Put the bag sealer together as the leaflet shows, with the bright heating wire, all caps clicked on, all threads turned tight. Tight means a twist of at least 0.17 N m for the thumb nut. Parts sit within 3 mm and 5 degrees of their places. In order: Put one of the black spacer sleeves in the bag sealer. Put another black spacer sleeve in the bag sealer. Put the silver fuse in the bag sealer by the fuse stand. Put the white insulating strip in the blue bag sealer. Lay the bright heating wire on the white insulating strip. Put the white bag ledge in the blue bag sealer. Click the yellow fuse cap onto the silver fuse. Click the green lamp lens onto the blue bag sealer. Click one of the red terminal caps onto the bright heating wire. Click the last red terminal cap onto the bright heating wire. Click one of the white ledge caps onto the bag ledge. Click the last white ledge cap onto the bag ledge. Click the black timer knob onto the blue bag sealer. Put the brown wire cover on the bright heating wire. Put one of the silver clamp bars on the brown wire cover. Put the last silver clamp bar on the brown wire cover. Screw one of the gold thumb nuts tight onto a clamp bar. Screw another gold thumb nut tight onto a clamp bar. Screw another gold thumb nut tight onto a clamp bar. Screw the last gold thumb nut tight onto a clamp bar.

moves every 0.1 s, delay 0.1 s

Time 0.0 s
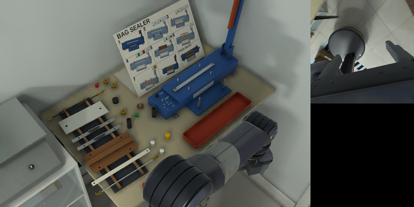C550 R561731373500600499597500524110e508638317

hold
R500497500
R500491500e500491500
R500485500e500484500
R500485499e500483500
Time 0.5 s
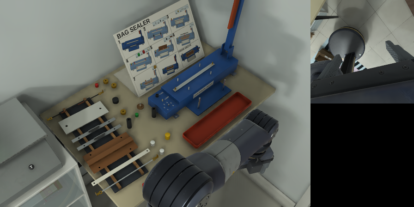C550 R561727373500600499597500524110e507635317

R499491499e500490500
hold
hold
hold
hold
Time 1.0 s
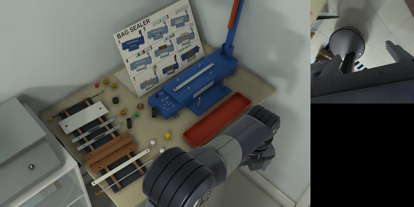C550 R561725373500600499597500524110e507632317

hold
B502496502
B504490506
B507484509
B510477513
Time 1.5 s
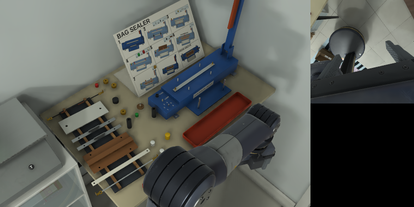C550 R562725375500600499597500525110e510632319

B513471516
B515465520
B517460523
B520455526
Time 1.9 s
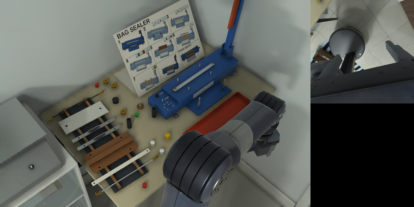C550 R569725388500600499595500530110e521632330

B522451528
B524448530
B526443533
B527440534
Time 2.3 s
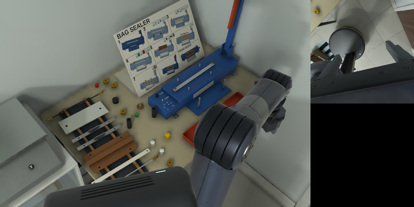C550 R578725409500600499592500538110e536632349

B528438535
B529437536
B530435538
B530434538
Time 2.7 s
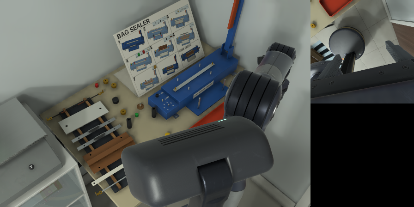C550 R587725437501600499588500548110e552632372

B530435537
B530437537
B529438537
B528439535
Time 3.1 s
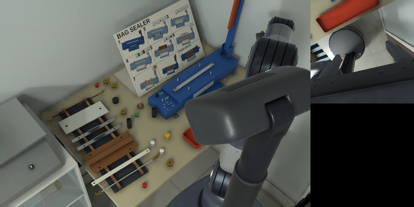C550 R593725467501600499582500558110e565632398

B526442533
B524446531
B523449529
B521454526
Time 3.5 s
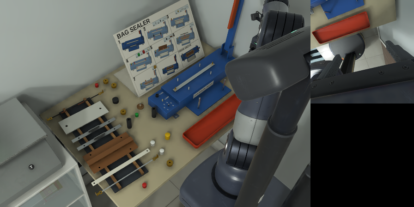C550 R596725494501600499575500566110e575632422

B519458524
B516464521
B513469518
B510475514
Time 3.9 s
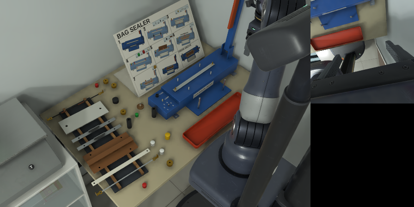C550 R596725513501600499571500571110e579632438

B508481511
B506488507
B503494503
hold
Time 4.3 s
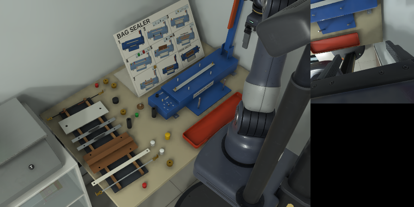C550 R595725520501600499568500573110e581632444

hold
hold
hold
R489505495500499500460
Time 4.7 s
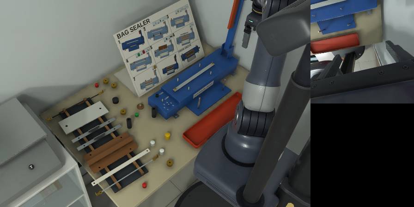C550 R595725520501600499568500573110e581632444

R477512490500498500460
R467517486500495500460
R461520484500491500460
R458522483500487500460
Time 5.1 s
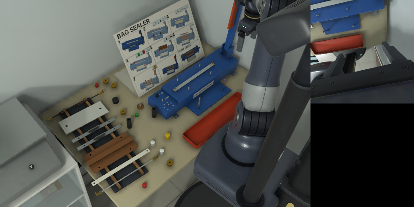C550 R584730516501600499564500577084e578631441

R458522482500484501460
R460521483500483501465
R461520484500483501500
R460520484500482500500
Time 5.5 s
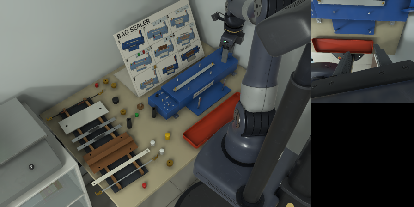C550 R566740509501600500544500590048e573631441

R461520484500482500500
R461521483500482501500
R461521483500483501500
R461520484500483501500
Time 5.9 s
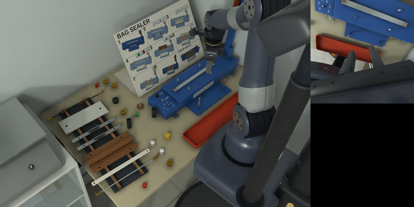C550 R548749502501600500518500598036e567633444

R461521484500482501500
R461521484500482501500
R460520484500482500500
R461520484500482500500
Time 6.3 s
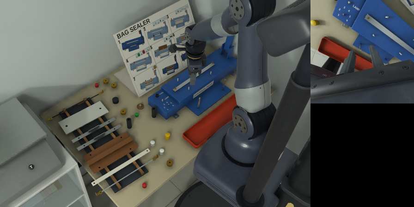C550 R531759495501600500491500600036e558636449

R461521484500483501500
R460521484499484501500
R458522483499484501500
R459523483500487501500
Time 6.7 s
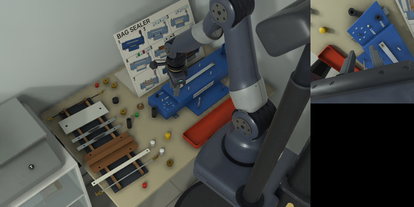C550 R513768488501600500466501594036e544641452

R462522485500492501500
R472520488
R483517492500499500500
R493509497
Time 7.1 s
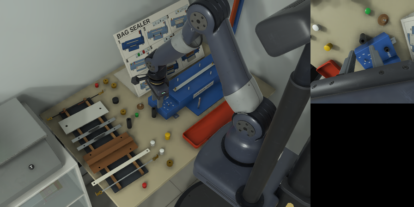C550 R498778482501600500456501590036e532648454

hold
hold
R501499500500500501500
R501500500
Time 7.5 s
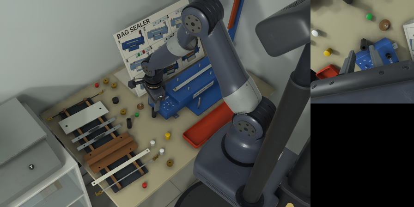C550 R497779482501600500456501590036e532649454

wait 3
R501499500
R502499500
hold
R501499500
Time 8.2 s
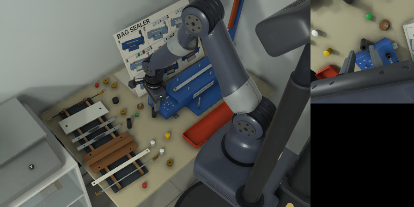C550 R497779482500600500455500590036e532648454

hold
hold
R500509501
R499518502
R499519502
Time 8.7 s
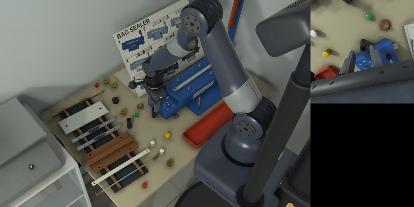C550 R497783482501600500455501590036e530651456

R500515501
R501509500
R501505500
hold
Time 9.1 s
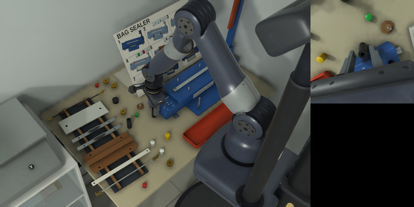C550 R497788482500600500455500590036e527654458

hold
R501499500500500500464
hold
hold
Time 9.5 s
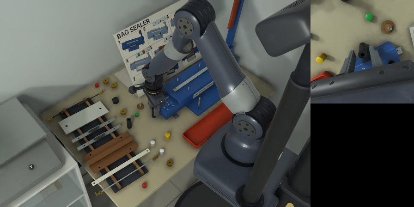C550 R497788482500600500455500590026e527654458

hold
hold
hold
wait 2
R501488500
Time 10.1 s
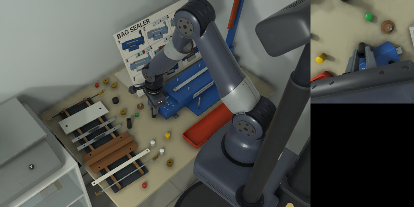C550 R497788482500600500455500590017e527654458

R502474500
R507463501
R514457502
R526463505
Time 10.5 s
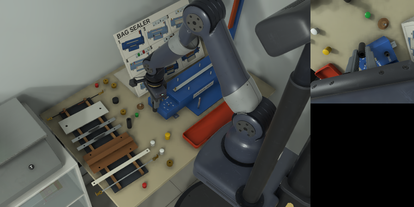C550 R499774483500600500455500590017e537645452

R537473507
R544484509
R549493509
R551498510
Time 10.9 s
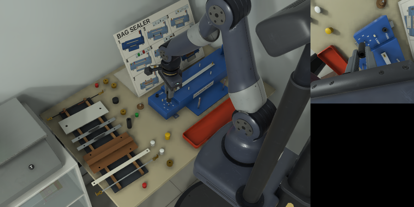C550 R518766486500600499456500590017e550638450

R550500510
R549501510
R546502509
R535504507
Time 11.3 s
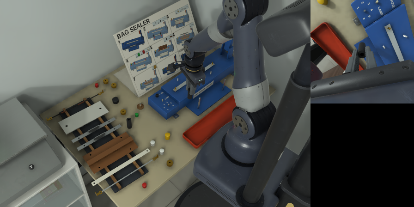C550 R539766490500600499456501590017e560636450

R523506504
R511504503
R504501501
hold
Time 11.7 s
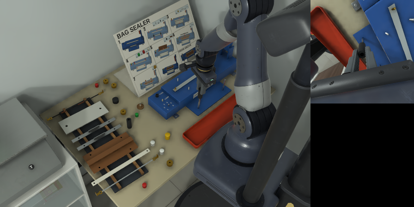C550 R545768491500600499455501589017e562636452

hold
hold
hold
R499500500
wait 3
R501503500
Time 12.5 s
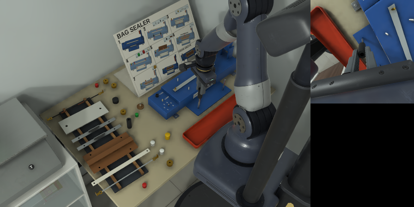C550 R545768491500600499455501590017e562636452

R501506500
R500507500
R500508500501500500500
R500518500
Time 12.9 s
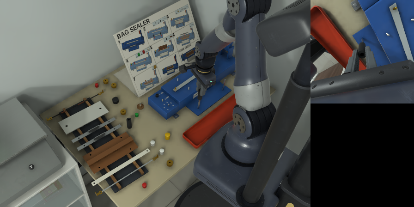C550 R545770491501600500456500590017e561637454

R500533500
R501545501
R501536499
R500523499
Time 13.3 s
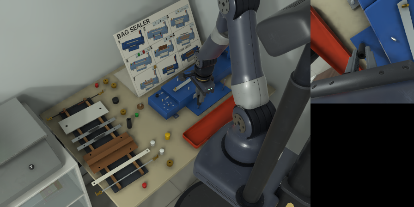C550 R545784492500600500455500590018e555645467

R500510499
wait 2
R500500499
hold
R500498499
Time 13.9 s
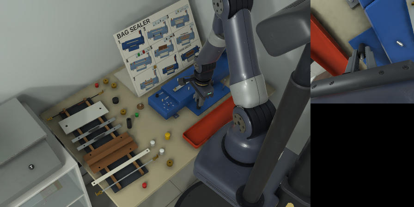C550 R545787492500600500455500590017e554647470

R500491499
R500483499
R500479499
R500478499
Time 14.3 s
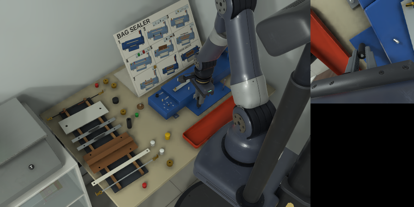C550 R545781492500600500455500590017e557643464

R500479499
R500479499
R500479499
R500480499
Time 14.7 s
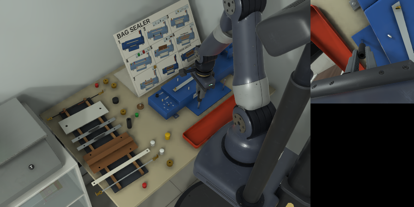C550 R545772492501600500455500590018e560638456

R501488499
hold
R500500501
hold
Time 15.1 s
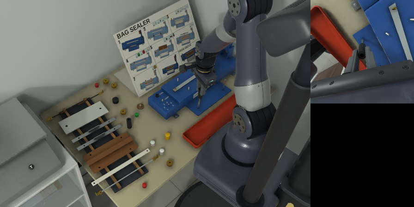C550 R545769491501600500455500590017e562637453

R500500500
R501503500
R500506500
R500505500
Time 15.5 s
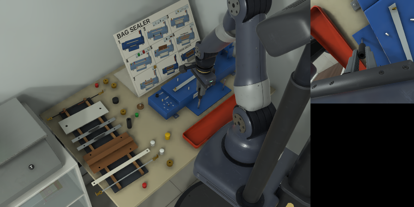C550 R545770492501600500455500590017e561637454

R500503500
R501503500
R501503500
hold
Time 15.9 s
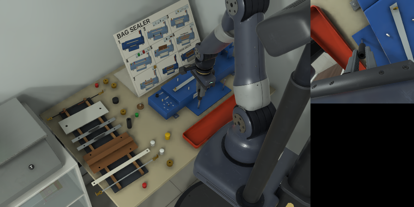C550 R545772492501600500455500590017e560638456

hold
hold
R500514500
R500529500
R500535500
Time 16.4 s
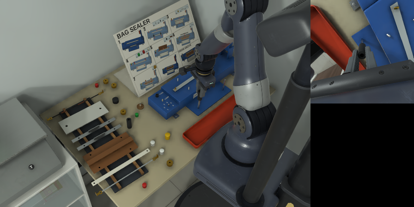C550 R545776492501600500455500590017e558641462

R500532499
R500521499
R500510499
hold
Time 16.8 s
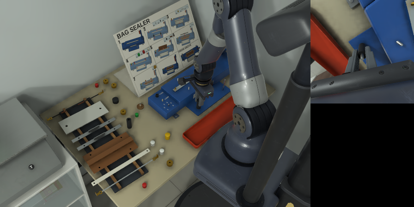C550 R545788492500600500455500590017e554648470

hold
R500501499500500500510
R500501499500500500507
hold
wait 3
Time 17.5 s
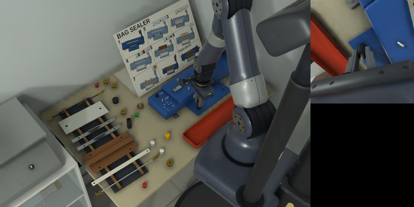C550 R545788492500600500455500589024e554648470

hold
hold
R500497500
R500487499
R497476497
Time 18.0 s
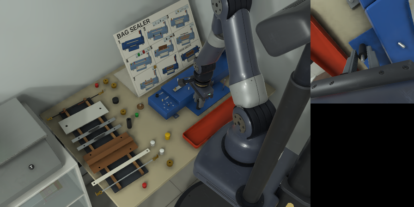C550 R545787492501600500455500589024e554646469

R487470490
R475472482
R466482476
R460494475499500500511
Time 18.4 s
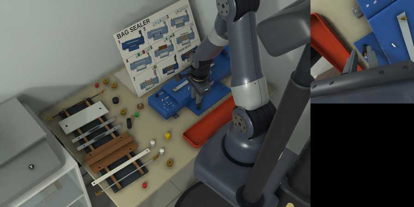C550 R537775486501600501455500590024e553639455

R455500477
R453502481
R452502484
R451502487
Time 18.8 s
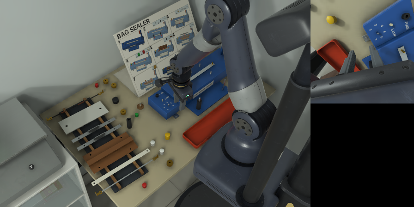C550 R517775477501600500455500590035e542641450

R450501489
R450501491
R451502491
R451502491
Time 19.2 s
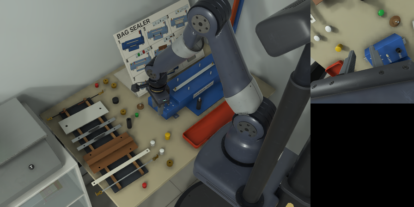C550 R495776473501600500456500590035e531646448

R451502491
R455504492
R466507494
R479508496
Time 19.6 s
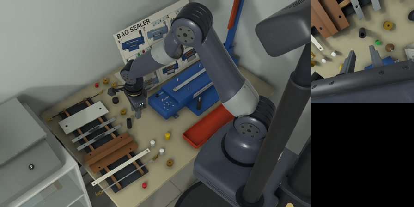C550 R474778469501600500456500590035e520653446

R491505498
hold
R501499501
hold
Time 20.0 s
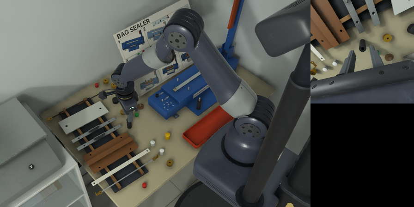C550 R471780468501600500456500590035e518655446

R501501500
R502509500
R502517500
R502519501
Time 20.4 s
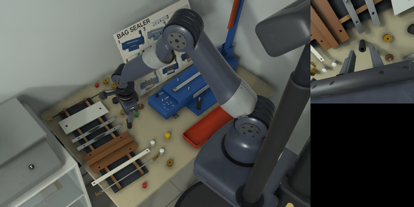C550 R471782468501600500456500590035e517657447

R501515501
R501509500
R501504500
R501502500
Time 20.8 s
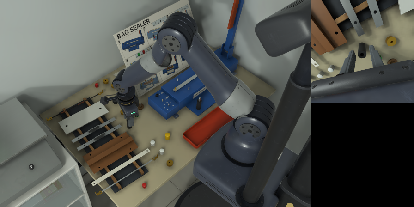C550 R471788469501600500455500590035e514660448

hold
hold
R501499500500500501465
hold
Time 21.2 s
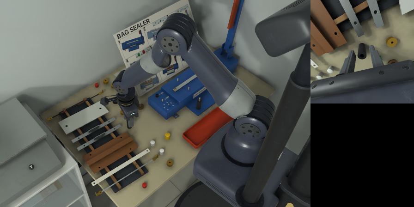C550 R471789469501600500455500590035e514660448

hold
hold
hold
hold
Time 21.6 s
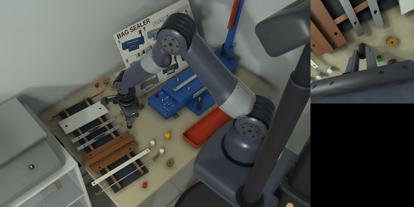C550 R471789469500600500455500590017e514660448

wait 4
R502498500
hold
hold
hold
R502486500
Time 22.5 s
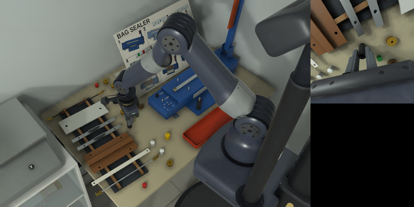C550 R471789469500600500455500590017e514660448

R504473502
R515464507
R527464512
R538471518
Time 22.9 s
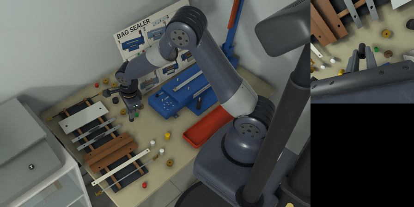C550 R477775472500600500456500590017e525650447

R544484521
R548491523
R549494523
R549495523
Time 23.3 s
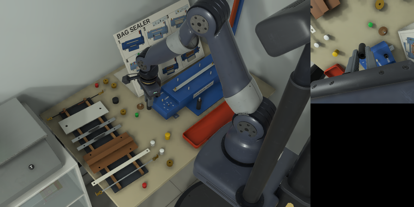C550 R497770481500600500456500590017e538643450

R549495524
R549495524
R547495523
R547495523501500499500
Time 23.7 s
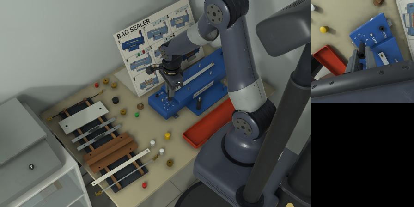C550 R518768491499600499455500590017e549640453

R548495523
R548495524
R549495524
R549495524
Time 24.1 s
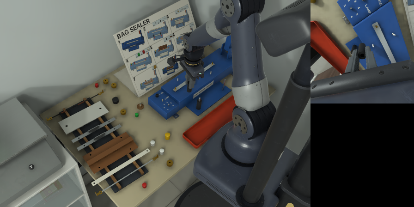C550 R539766501500600500455500590017e560638456

R549495524
R547496524
R547496524
R547498524
